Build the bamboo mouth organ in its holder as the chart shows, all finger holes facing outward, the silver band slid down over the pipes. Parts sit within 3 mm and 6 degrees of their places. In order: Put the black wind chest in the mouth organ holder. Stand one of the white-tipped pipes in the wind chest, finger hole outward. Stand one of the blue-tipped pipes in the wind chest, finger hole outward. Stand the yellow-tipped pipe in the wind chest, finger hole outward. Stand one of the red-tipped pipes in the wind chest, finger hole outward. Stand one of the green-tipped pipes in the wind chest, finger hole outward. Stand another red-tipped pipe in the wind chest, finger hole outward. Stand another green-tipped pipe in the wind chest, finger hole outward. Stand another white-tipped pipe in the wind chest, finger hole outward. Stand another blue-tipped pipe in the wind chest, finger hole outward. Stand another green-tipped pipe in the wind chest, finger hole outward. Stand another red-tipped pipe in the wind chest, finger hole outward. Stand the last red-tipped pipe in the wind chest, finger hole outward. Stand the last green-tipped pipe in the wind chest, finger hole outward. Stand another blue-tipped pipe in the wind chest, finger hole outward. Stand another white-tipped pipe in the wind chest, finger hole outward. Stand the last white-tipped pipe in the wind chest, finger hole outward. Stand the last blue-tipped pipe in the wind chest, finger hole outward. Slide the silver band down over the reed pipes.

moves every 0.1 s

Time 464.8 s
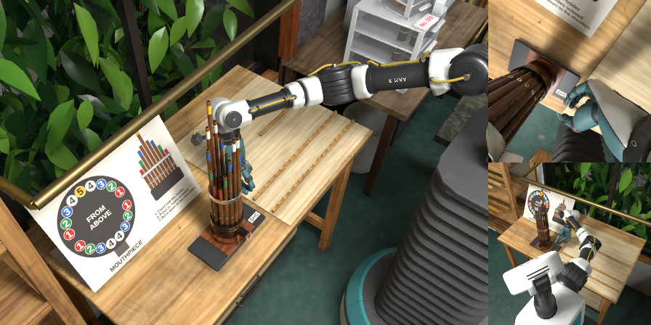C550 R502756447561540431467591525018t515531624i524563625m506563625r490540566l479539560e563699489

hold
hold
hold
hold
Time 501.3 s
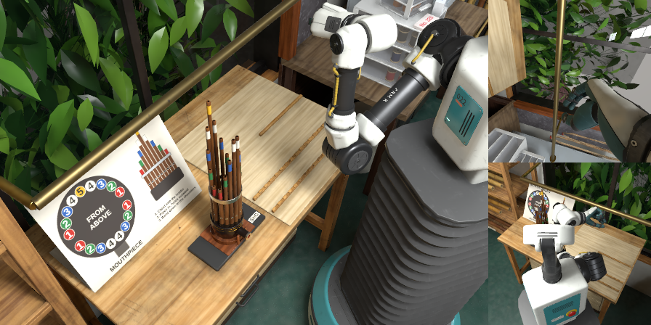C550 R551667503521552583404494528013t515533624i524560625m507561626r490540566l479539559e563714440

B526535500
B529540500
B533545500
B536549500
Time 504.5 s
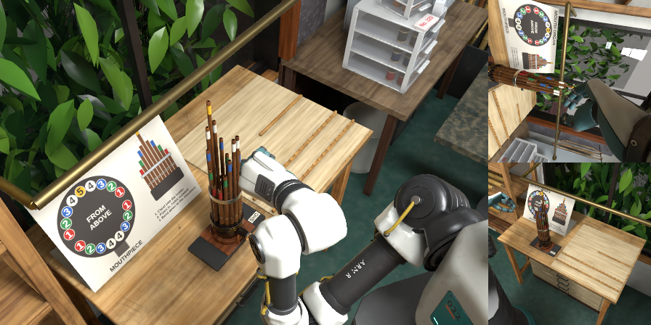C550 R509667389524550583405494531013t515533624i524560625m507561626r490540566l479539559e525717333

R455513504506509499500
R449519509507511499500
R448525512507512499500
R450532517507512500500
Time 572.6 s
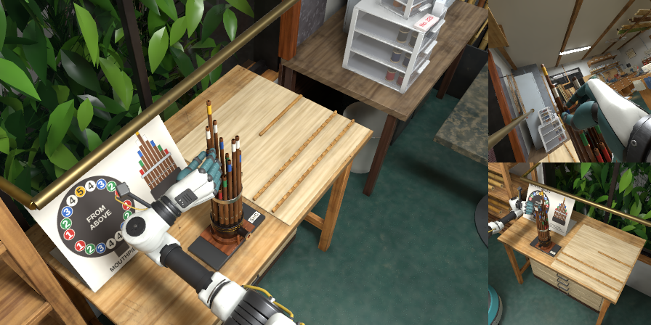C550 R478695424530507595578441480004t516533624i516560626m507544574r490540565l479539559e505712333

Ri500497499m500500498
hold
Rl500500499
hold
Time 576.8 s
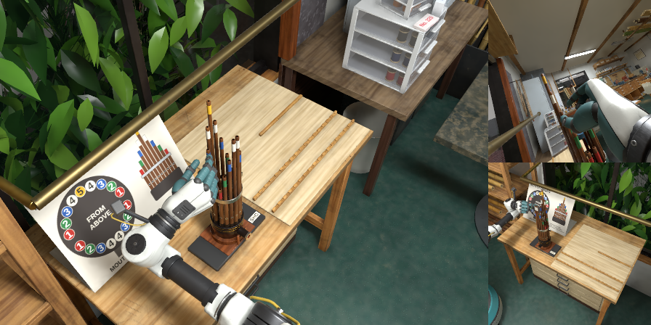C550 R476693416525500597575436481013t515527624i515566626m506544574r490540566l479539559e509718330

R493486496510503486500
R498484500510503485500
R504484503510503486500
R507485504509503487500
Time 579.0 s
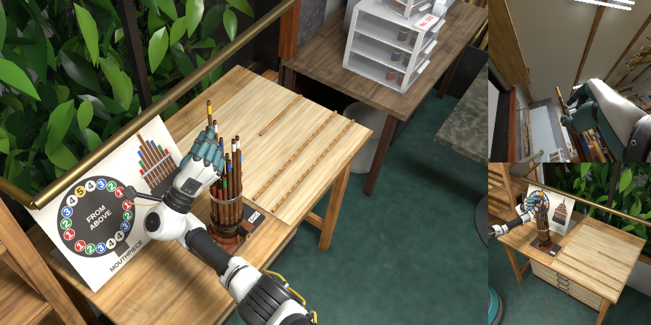C550 R479681427528473592552423462014t515527624i515566626m506544574r490540566l479539559e511709339

hold
hold
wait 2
Rt500505500i500494500
hold
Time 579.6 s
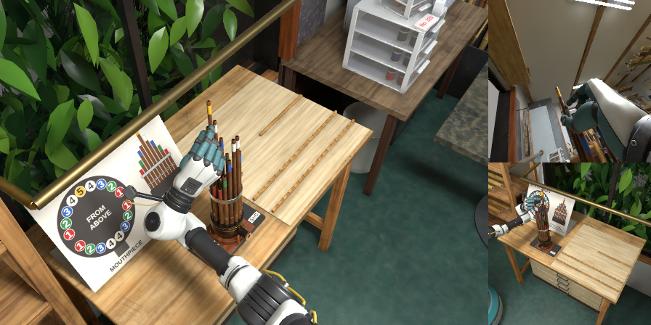C550 R479681427528473592552423462010t515529624i515564626m506544574r490540566l479539559e511709339

Rt500505500i501493500
Rt500502500i501496499
Rm500500498r500500499l500500499
Rt499502499
Rm500500498r500501498
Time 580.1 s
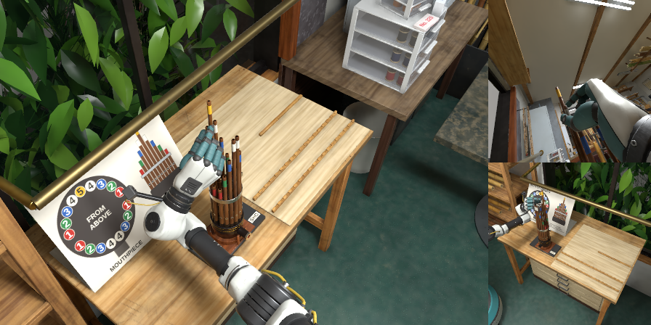C550 R479681427528473592552423462009t516529625i516562626m506544573r490540565l478539558e511709339

Rl501500499
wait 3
R501497499500499500500
R502497499500497500500
R503497498501495500500
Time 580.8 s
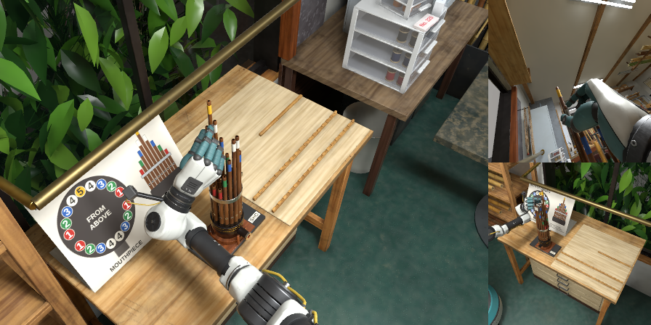C550 R479681427526473593552423463009t516529624i516562626m506544572r491541564l479539558e512709339

R502497497501494500500
R501497497500494500500
hold
R501498498
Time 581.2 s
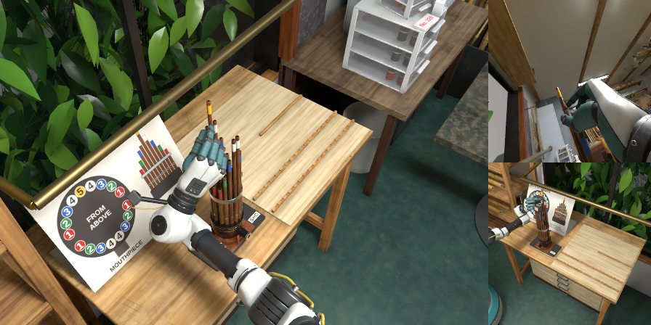C550 R479681427519473594555423467009t516529624i516562626m506544572r491541564l479539558e516712339

hold
hold
R501497498
R501496498
R502497498500498500500
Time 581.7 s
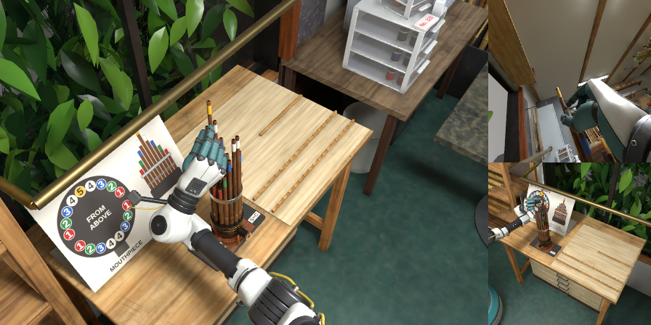C550 R479681427519473594555424467009t516529624i516562626m506544572r491541564l479539558e516712339

R502497498500496500500
hold
hold
hold
R500500498
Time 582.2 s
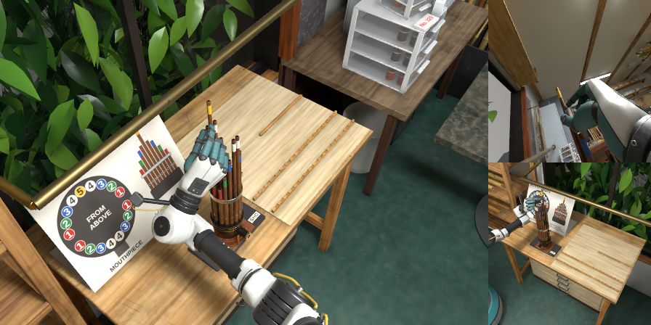C550 R479681427516473595556423469009t516529624i516562626m506544572r491541564l479539558e518713339

hold
R501500499
hold
hold
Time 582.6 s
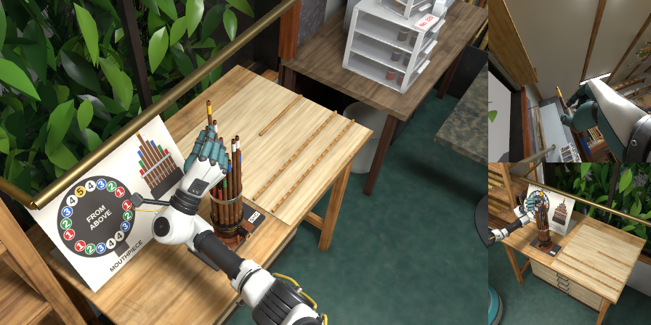C550 R479681427516473595556424469009t516529624i516562626m506544572r491541564l479539558e518713339

R501498498
hold
Rt500501500i500498500m500500499
Ri500499500
Rt500499500i500501500m500500501
Rt500497500i500503500m500500501
Rt500495500i500505500
hold
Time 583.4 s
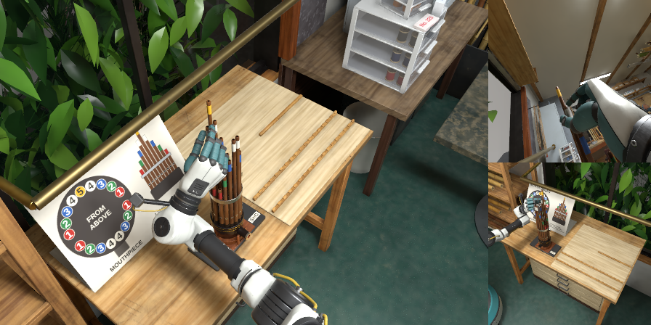C550 R479681427516473595556423469013t516527625i516565626m506544573r491541564l479539558e518714339

Rt499499500i499504500r500500501l500500501
Rm500499501r500500502
hold
Rr500499501l500500501
Ri500500499
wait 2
Rr499500501
hold
R500498497
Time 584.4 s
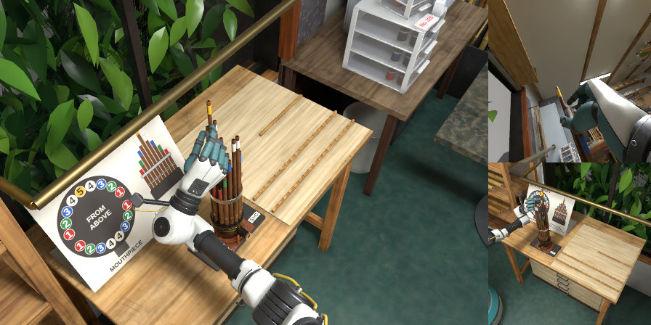C550 R479681427516473595556423469015t515526625i515568625m506543574r490540566l479539559e518714339

R500499492
R499501486
R498503483
R498503483
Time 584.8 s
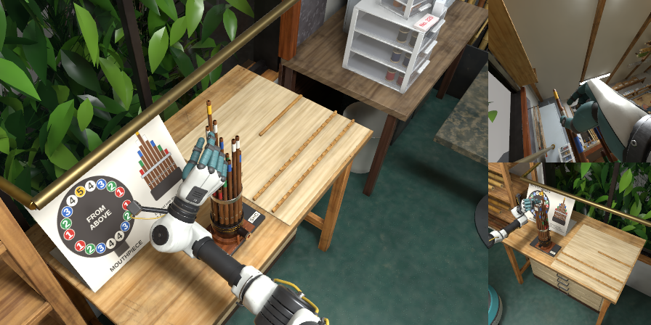C550 R478683422516473595556423469015t515526625i515568625m506543574r490540566l479539559e519716337

R497504484499500501500
R496505487497499502500
R494511489494499504500
R491517490490498506500
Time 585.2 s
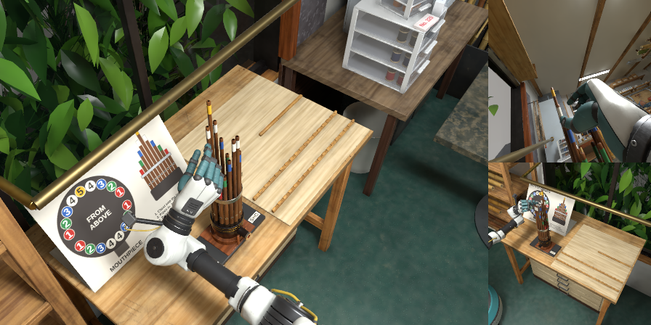C550 R476688417516480597560424475015t515526625i515568625m506543574r490540566l479539559e519720334

R487521491485497508500
R484524492481497509500
R482525493480497511500
R483525496480497511500
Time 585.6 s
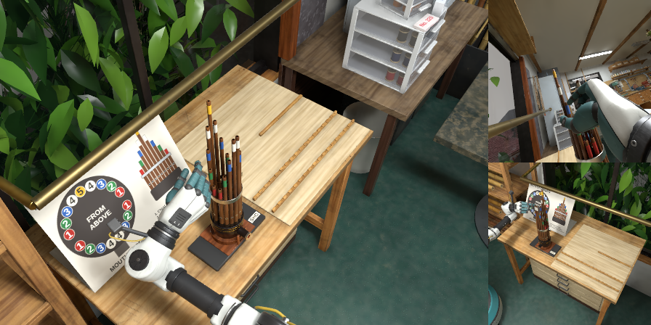C550 R469700414512509599571429498015t515526625i515568625m506543574r490540566l479539559e513722327

R483526498479497511500
R484525500479497511500
R485524502479497510500
R487523504479497510500
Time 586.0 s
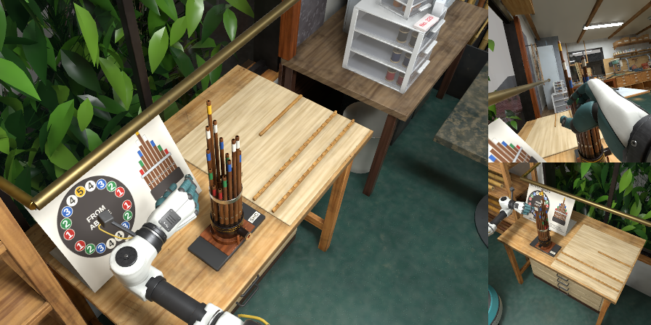C550 R462711415505536593579442518015t515526625i515568625m506543574r490540566l479539559e505721322

R487524505479497511500
R487523505479496511500
R488523505479496510500
R489523505479496510500
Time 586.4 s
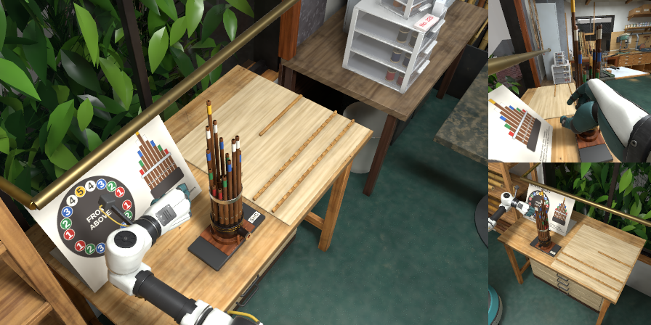C550 R455725417491565576586466539015t515526625i515568625m506543574r490540566l479539559e500718322

R489523505479496510500
R489522505479496510500
R490522504480496511500
R491522503480496511500
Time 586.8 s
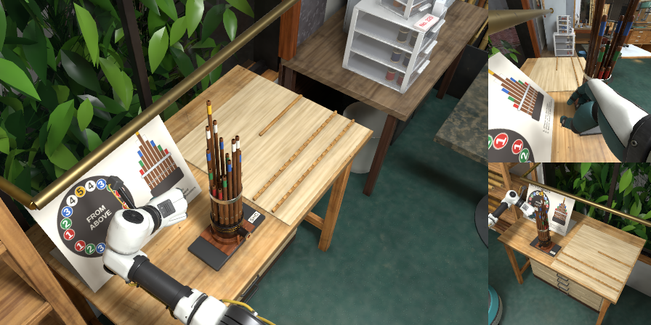C550 R450736419476582552586493550015t515526625i515568625m506543574r490540566l479539559e497713326

R491523501479495511500
R492522500479495511500
R493522498479495511500
R494521497480496511500
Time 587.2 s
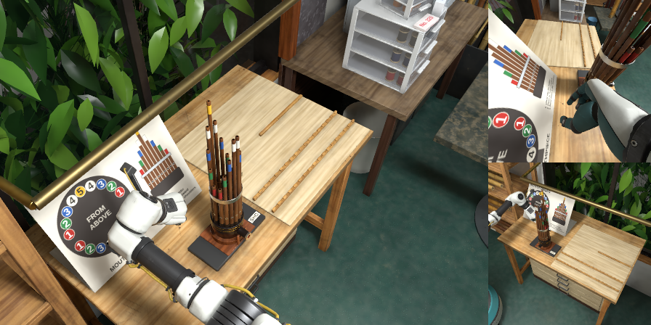C550 R446747418460588524581523554015t515526625i515568625m506543574r490540566l479539559e497707331

R496521495480496511500
R497520493480495512500
R498518492482496512500
R499516491484497511500
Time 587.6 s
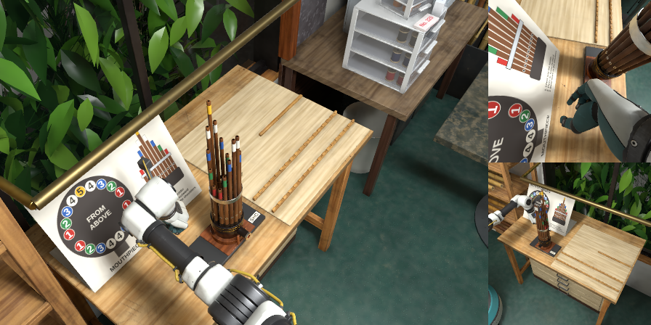C550 R443756415444583497572550548015t515526625i515568625m506543574r490540566l479539559e498703336

R501512491488497507500
R502506494492498505500
R501501496496499503500
R501499497498499502500
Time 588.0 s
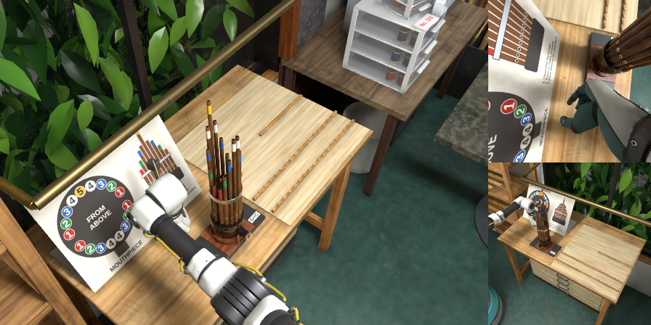C550 R443759413439578487567559544015t515526625i515568625m506543574r490540566l479539559e500700338

R501499497
hold
hold
hold
R504498496504499497500
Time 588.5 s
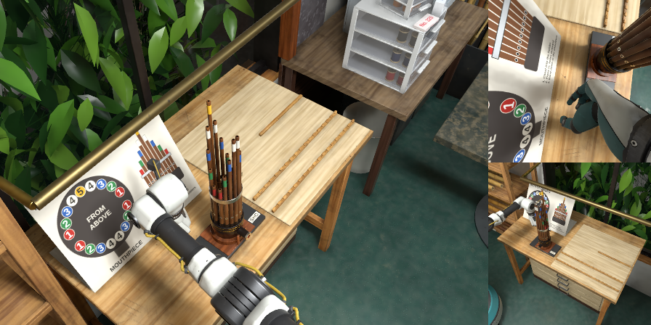C550 R443759413439578486567560544015t515526625i515568625m506543574r490540566l479539559e500700338

R507499494508497494500
R511501491512495492500
R514500488515494490500
R518500485518494489500
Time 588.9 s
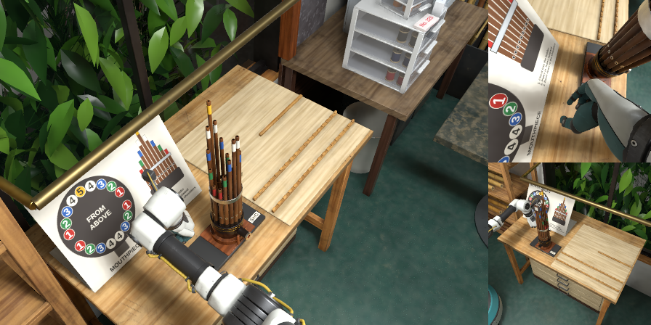C550 R448760410449586496569544557015t515526625i515568625m506543574r490540566l479539559e506712333

R522498482519494489500
R526497480519494489500
R530495479519493489500
R533494478519493490500
